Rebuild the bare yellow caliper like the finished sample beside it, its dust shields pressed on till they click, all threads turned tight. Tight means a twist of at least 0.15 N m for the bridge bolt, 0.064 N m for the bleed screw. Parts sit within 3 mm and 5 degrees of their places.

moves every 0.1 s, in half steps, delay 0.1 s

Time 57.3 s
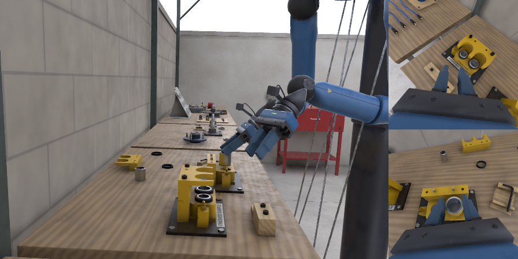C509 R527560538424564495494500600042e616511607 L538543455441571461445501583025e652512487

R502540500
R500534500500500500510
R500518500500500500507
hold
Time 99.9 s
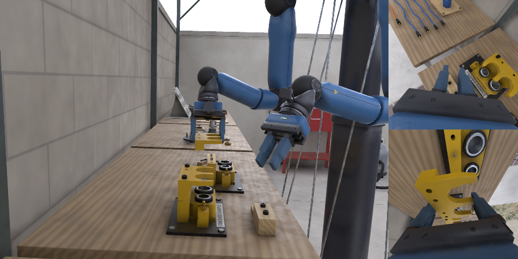C509 R514547523500590456600500499084e587513580 L541543435449571451431501572025e647512487

B471504449
B479503461
B489502477
hold
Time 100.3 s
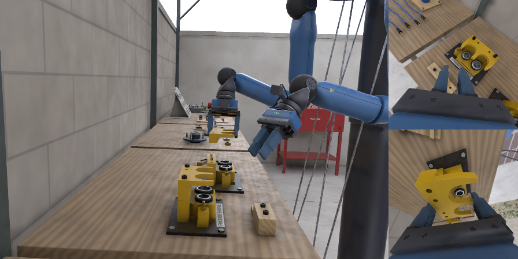C509 R528547546492590456599501483084e607513590 L540542454442570459443501582025e652512488

hold
hold
hold
hold
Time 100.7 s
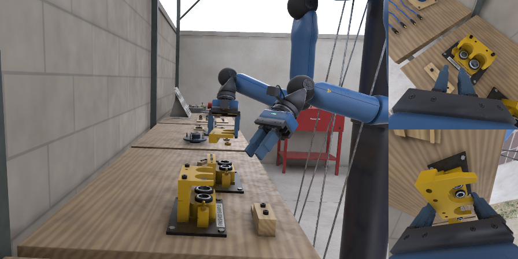C509 R527547546492590457598501482084e608513590 L538543455442571460444501583025e651512487

hold
hold
R500498500
hold
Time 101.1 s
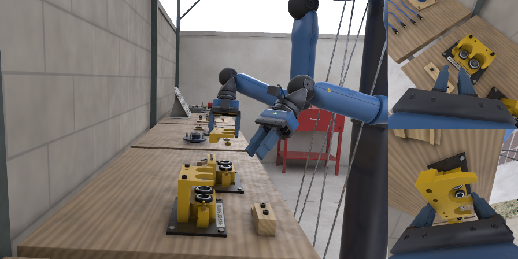C509 R528547547491590457598501482084e608513590 L539542455441571460444501583025e652512488

hold
R495500480500494500500
R490504458500488500500
R482508442500484500500
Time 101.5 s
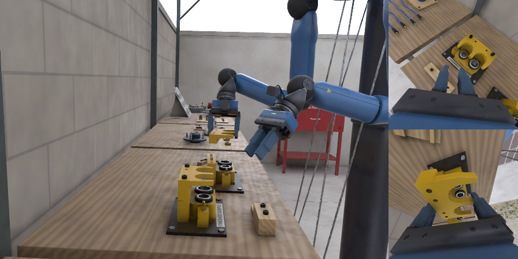C509 R527547545493590457599500484084e607514590 L538543455441571460444501583025e652512488

R479512437500482500500
R484516450500486500500
R491518473
R497510489499498502500
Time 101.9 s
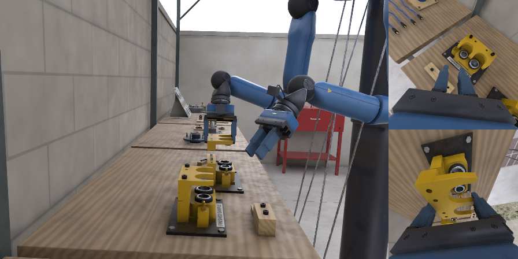C509 R523551533499590457600500496084e597513587 L538543455441571460444501583025e652512488

hold
R501496502
R501498502
hold
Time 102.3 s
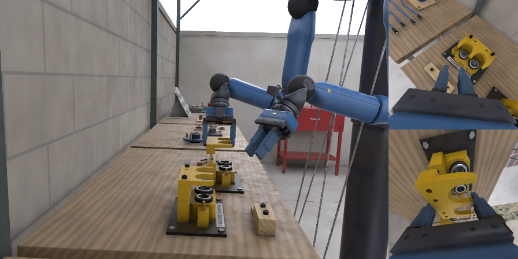C509 R523553531498590456600500497084e597513586 L538543455441571460444501583025e652512488

hold
R505506495
R511516490
R508520494
